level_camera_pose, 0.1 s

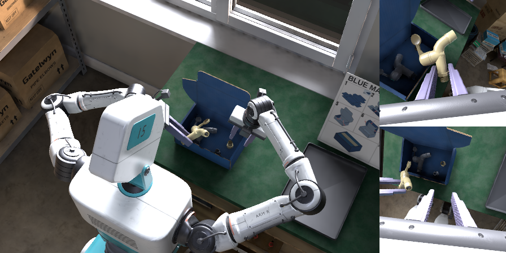R 116 1554 907, -18 97 16, 88 23 -42, 44. L -64 1651 964, 67 68 -29, 4 -43 -90, 28. Base. Camera 2549, -3 85 53, 100 3 0
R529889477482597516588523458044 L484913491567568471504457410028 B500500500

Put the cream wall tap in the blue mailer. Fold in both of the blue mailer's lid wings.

R536889476480596519596523484044 L488914495553582479500474403000
